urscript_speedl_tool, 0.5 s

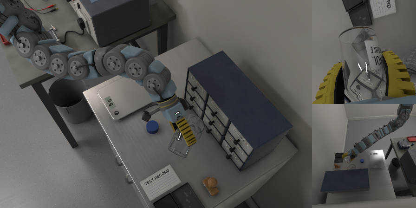R 85 919 404, 42 69 -59, -32 72 62, 66. Camera 1072, -1 86 51, 100 2 0

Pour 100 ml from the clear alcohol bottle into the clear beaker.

speedl(in_tool([0.017, 0.102, -0.082, -0.18, -0.24, 0.24]), a=5)
rq_move(100)
